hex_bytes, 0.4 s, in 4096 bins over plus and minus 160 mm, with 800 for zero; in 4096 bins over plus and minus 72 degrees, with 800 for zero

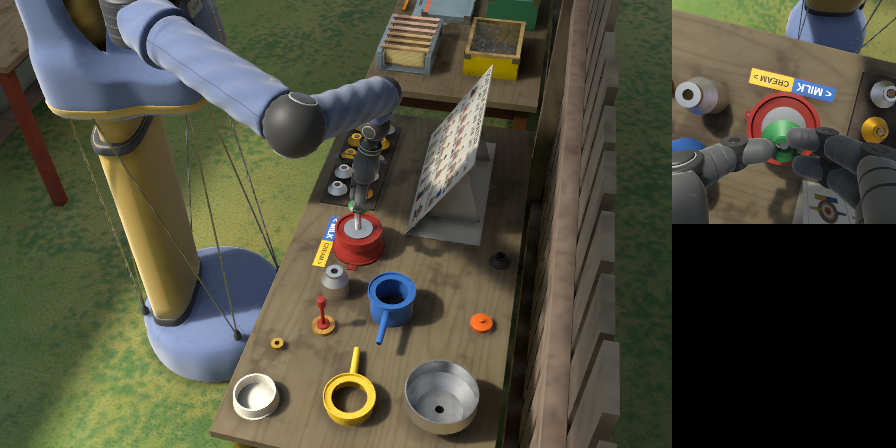R 6 1339 1425, -17 98 1, 9 1 100, 15, tips 0 -22 159, 15 11 158, -15 20 161. Base. Camera 1507, -3 71 71, 100 4 0

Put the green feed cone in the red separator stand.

81780484B7F87B57FFFFC8008008008007F07EC800800800800800800
